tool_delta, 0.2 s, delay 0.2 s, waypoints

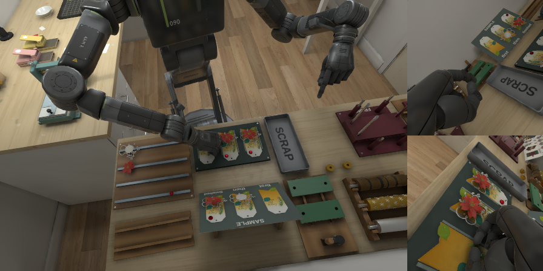R -41 742 373, 0 100 0, 100 0 8, 0, tips 17 36 106, 18 57 108, 7 44 68, -10 41 61, -22 40 55. L 358 585 515, -9 96 -26, 29 28 92, 0, tips 33 -78 94, 29 -110 122, 6 -40 64, -10 -38 59, -22 -38 55. Base. Camera 747, -8 86 50, 100 9 0

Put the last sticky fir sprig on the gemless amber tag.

R500500500500500499514t500491500i499510500m499499505r500498504l500499504 L500500500501500501500t500500500i500500500m500500500r500501501l500500500 B500500500
